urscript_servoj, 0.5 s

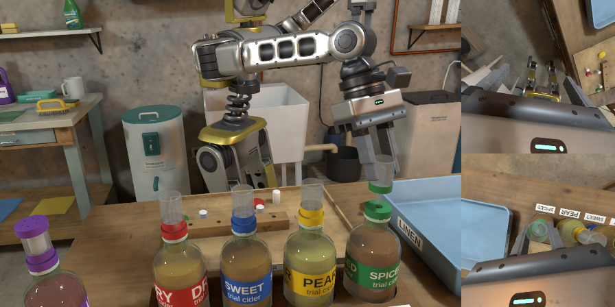R joints 97 51 -89 50 -101 77 26, 611 -499 275, 35 -17 -92, -44 -90 0, 35. L joints 136 33 -105 97 -51 97 -119, 383 128 427, 0 0 -100, 0 -100 0, 110. Torso joints 469. Base. Camera 717 -1050 529, -55 74 -38, 82 57 -5
servoj([1.6979, 0.8843, -1.5606, 0.8744, -1.7551, 1.3414, 0.4576]) # right
rq_move(174) # right
servoj([2.3812, 0.5815, -1.8349, 1.6990, -0.8872, 1.6966, -2.0712]) # left
rq_move(0) # left
set_torso([0.469])
set_base([0.000, 0.000, 0.0000])

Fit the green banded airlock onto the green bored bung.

servoj([1.6425, 0.9033, -1.5642, 0.9051, -1.7584, 1.2869, 0.4812]) # right
rq_move(209) # right
set_base([0.000, 0.000, -0.0001])
